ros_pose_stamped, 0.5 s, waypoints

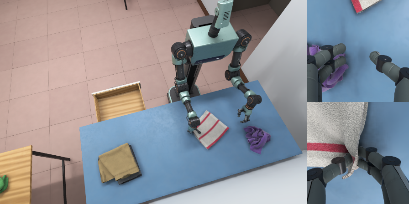R 537 -203 826, 2 7 -100, 52 -85 -5, 3, tips 0 -16 144, 12 3 147, -12 5 146. L 557 204 922, 27 -13 -95, -96 -4 -27, 38, tips 0 28 145, 12 -27 146, -12 -27 146. Base. Camera 843 -563 2301, -40 6 -91, 22 98 -4
right_pose: {position: {x: 0.5371, y: -0.2028, z: 0.8258}, orientation: {x: -0.962, y: -0.270, z: -0.019, w: 0.030}}
right_gripper: {position: 0.0027}
right_thumb: {thumb_x: 0.0000, thumb_y: -0.0159, thumb_z: 0.1442}
right_index: {index_x: 0.0115, index_y: 0.0029, index_z: 0.1471}
right_middle: {middle_x: -0.0115, middle_y: 0.0050, middle_z: 0.1464}
left_pose: {position: {x: 0.5568, y: 0.2041, z: 0.9221}, orientation: {x: -0.705, y: 0.692, z: -0.146, w: 0.050}}
left_gripper: {position: 0.0377}
left_thumb: {thumb_x: 0.0000, thumb_y: 0.0279, thumb_z: 0.1451}
left_index: {index_x: 0.0115, index_y: -0.0270, index_z: 0.1464}
left_middle: {middle_x: -0.0115, middle_y: -0.0269, middle_z: 0.1464}
base: {forward: 0.0000, left: 0.0000, turn_left: 0.000}

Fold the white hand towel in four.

right_pose: {position: {x: 0.5553, y: -0.2390, z: 0.8256}, orientation: {x: -0.944, y: -0.328, z: -0.015, w: 0.032}}
right_gripper: {position: 0.0000}
right_thumb: {thumb_x: 0.0000, thumb_y: 0.0099, thumb_z: 0.1308}
right_index: {index_x: 0.0115, index_y: -0.0202, index_z: 0.1334}
right_middle: {middle_x: -0.0115, middle_y: -0.0161, middle_z: 0.1346}
left_pose: {position: {x: 0.5567, y: 0.2042, z: 0.9219}, orientation: {x: -0.705, y: 0.692, z: -0.146, w: 0.050}}
left_gripper: {position: 0.0384}
left_thumb: {thumb_x: 0.0000, thumb_y: 0.0281, thumb_z: 0.1452}
left_index: {index_x: 0.0115, index_y: -0.0273, index_z: 0.1465}
left_middle: {middle_x: -0.0115, middle_y: -0.0275, middle_z: 0.1464}
base: {forward: 0.0000, left: -0.0001, turn_left: 0.000}
